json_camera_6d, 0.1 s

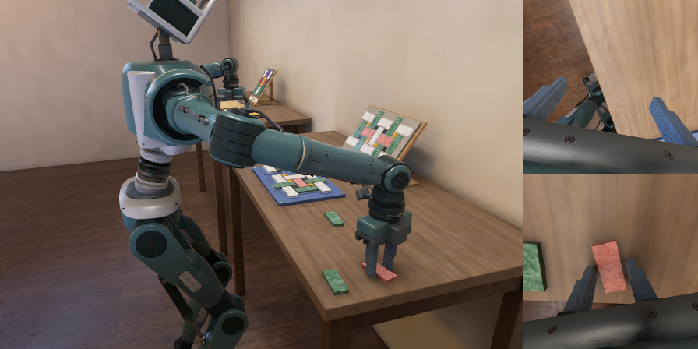R 248 193 779, 2 93 36, 86 -21 48, 41. L -123 -248 1578, 3 93 36, 97 6 -24, 110. Base. Camera 485, -3 -93 -36
{"right": {"position": [0.248, 0.193, 0.779], "rotation": [-0.518, -0.300, 0.801, 0.855, -0.207, 0.475], "gripper": 0.041}, "left": {"position": [-0.123, -0.248, 1.578], "rotation": [0.243, -0.359, 0.901, 0.970, 0.065, -0.235], "gripper": 0.110}, "base": [0.000, 0.000, 0.000]}

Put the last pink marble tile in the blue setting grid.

{"right": {"position": [0.248, 0.193, 0.779], "rotation": [-0.518, -0.300, 0.801, 0.855, -0.207, 0.475], "gripper": 0.001}, "left": {"position": [-0.123, -0.248, 1.578], "rotation": [0.243, -0.359, 0.901, 0.970, 0.065, -0.235], "gripper": 0.110}, "base": [0.000, 0.000, 0.000]}
